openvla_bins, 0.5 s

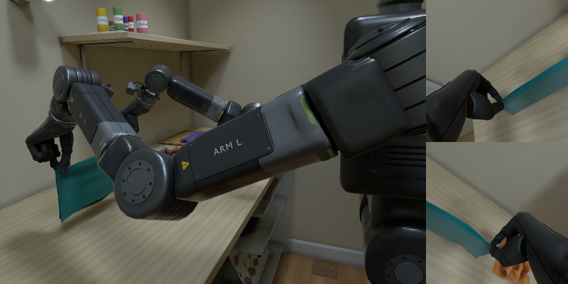R -258 7 938, -2 98 19, -92 -9 38, 0, tips 14 36 124, 17 51 125, 7 45 63, -10 43 56, -22 42 51. L -351 62 720, 3 95 30, 92 9 -37, 0, tips 16 -42 124, 16 -57 125, 7 -46 63, -10 -43 56, -22 -42 51. Base. Camera 1191, -2 -97 -24

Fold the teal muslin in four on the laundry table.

173 124 105 133 125 133 0 128 128 128 128 128 128 128 128 128 128 128 128 128 128 128 174 124 106 131 126 135 1 128 128 128 128 128 128 128 128 128 128 128 128 128 128 128 128 128 128
